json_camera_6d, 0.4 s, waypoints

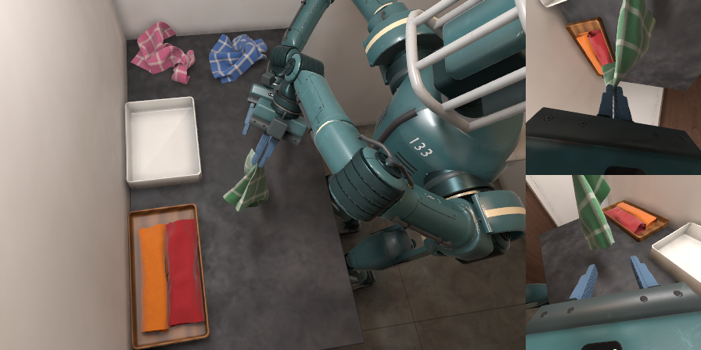R -12 -103 1060, -33 94 5, -94 -33 0, 60. L -8 -33 877, -42 79 44, 90 41 12, 4. Camera 1063, 6 -42 -91
{"right": {"position": [-0.012, -0.103, 1.060], "rotation": [-0.014, 0.051, -0.999, -0.944, -0.329, -0.003], "gripper": 0.060}, "left": {"position": [-0.008, -0.033, 0.877], "rotation": [0.088, -0.451, 0.888, 0.903, 0.412, 0.120], "gripper": 0.004}}

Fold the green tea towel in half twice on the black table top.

{"right": {"position": [-0.014, -0.090, 1.053], "rotation": [-0.044, -0.016, -0.999, -0.900, -0.433, 0.047], "gripper": 0.060}, "left": {"position": [-0.022, -0.038, 0.867], "rotation": [0.133, -0.337, 0.932, 0.834, 0.546, 0.078], "gripper": 0.007}}
